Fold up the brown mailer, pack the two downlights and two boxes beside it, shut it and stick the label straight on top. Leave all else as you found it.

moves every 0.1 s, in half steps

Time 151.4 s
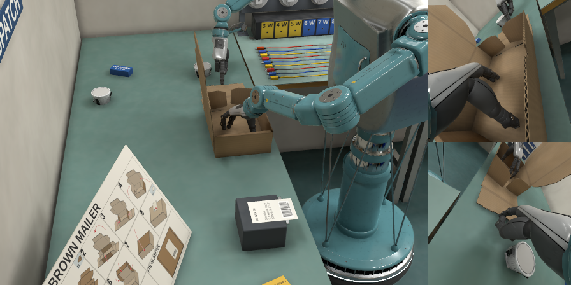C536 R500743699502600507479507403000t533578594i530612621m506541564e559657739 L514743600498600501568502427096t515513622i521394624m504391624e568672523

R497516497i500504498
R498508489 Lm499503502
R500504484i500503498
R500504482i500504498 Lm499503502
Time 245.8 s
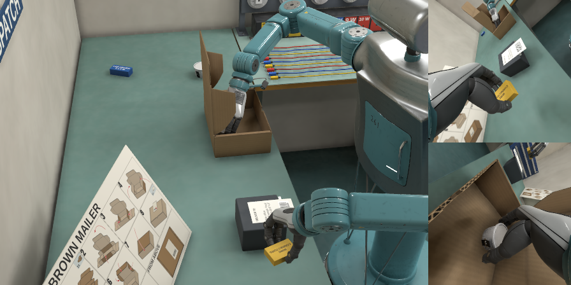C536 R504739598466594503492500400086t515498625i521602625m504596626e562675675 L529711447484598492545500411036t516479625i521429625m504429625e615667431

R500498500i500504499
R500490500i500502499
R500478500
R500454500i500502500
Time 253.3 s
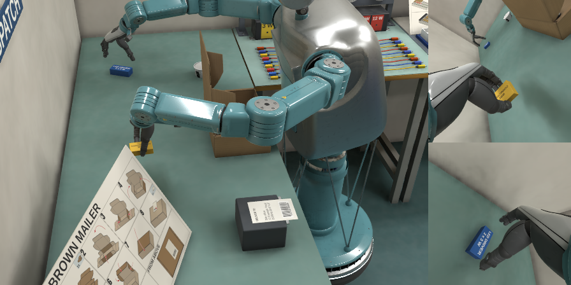C536 R402727709506598517406500534096t515488623i521604625m504606626e490679719 L443711541483598496520500402036t515479625i521429626m504429625e522667504

R500532498500496500500t500503501i500499501m500497500
R500558498500492500500
R502558499t500502501
R502540500
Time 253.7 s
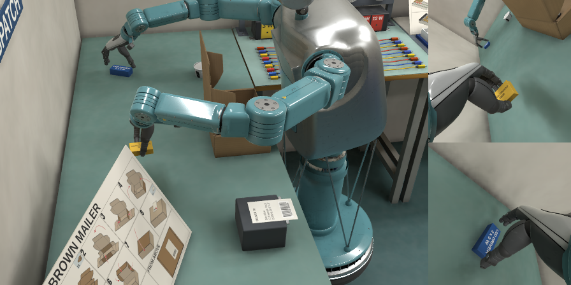C536 R402736709506598517405500531096t515490624i521603625m504604626e491683719 L443711541483598496520500402036t515479625i521429626m504429625e522667504

R500534500
R498532500
R500522500
hold
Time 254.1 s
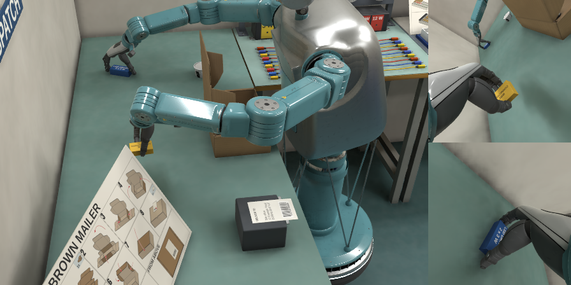C536 R402742709506598517405500531096t515491624i521603625m504604626e491686718 L443711541483598496520500402036t515479625i521429626m504429625e522667504

hold
hold
Rt500503501i500496501m500498500
Rt500505501i500493501m500496500
Rt500505500i500494500m500496500
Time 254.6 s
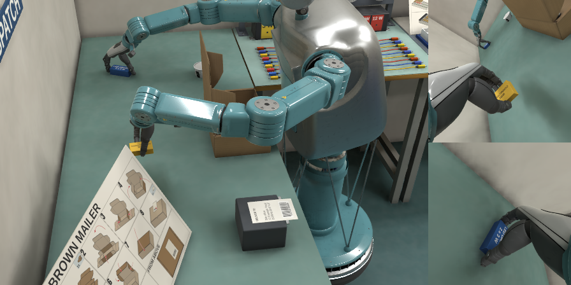C536 R402742709505598517405500531089t515495625i521597626m504601625e491686718 L443711541483598497520500402036t515479625i521429626m504429625e522667504

Rm500495500
Rt500503500i500497500m500495500
Rt500504500i500495500m500495500
Rt500505500m500495500
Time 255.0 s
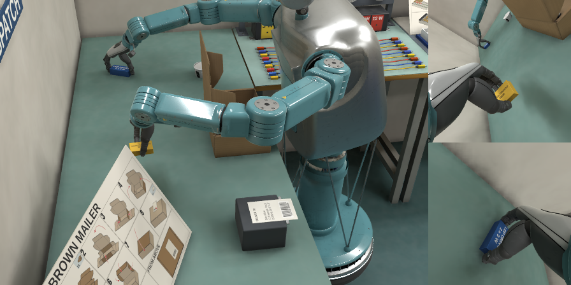C536 R402742709505598517405500531080t515499625i521592626m504595625e491686718 L443711541483598497520500402036t515479625i521429626m504429625e522667504

Ri500496500m500495500
Rt500499500i500501500m500495500
Rt500501500i500499500m500500499
Rt500507501i500496501m500500499
Rt500513501i500493501m500499500
R500498500t500514501i500492501m500496501
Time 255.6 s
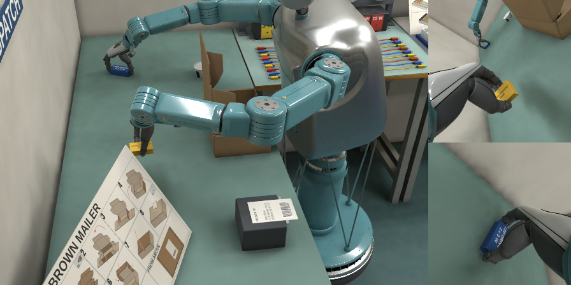C536 R402742709505598517405500531076t515501625i521592626m504593625e491686718 L443711541483598497520500402036t515479625i521429626m504429625e522667504

R500488500i500492500
R500472500
R500446500e501470506
R500424500
